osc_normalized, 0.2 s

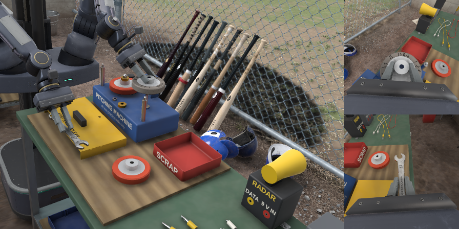R 674 -119 129, 74 11 -66, 14 -99 0, 17. L 615 203 222, 64 42 -65, 55 -84 0, 40. Base. Camera 1578 -411 736, -69 53 -50, 55 83 11

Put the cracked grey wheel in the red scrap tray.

[0.000, 0.000, 0.000, 0.000, 0.000, 0.000, 1.00, 0.179, 0.021, 0.101, -0.001, 0.009, -0.085, 1.00, 0.000, 0.000, 0.000]
